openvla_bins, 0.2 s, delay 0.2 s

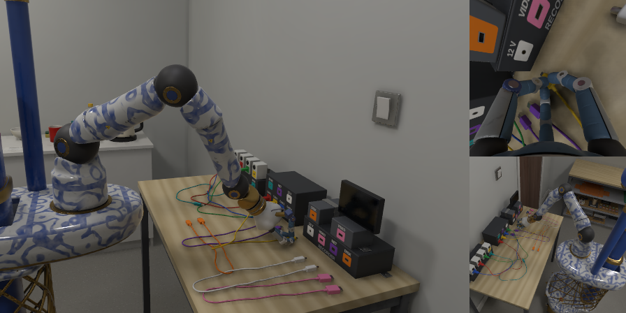R 165 242 1135, 65 64 41, -69 72 -5, 5, tips 0 -6 142, 12 2 144, -13 1 144. Base. Camera 547, 4 -96 -27

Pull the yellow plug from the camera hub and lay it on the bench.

128 117 125 128 128 128 0 128 127 128 128 129 128 128 128 128 128 128 128
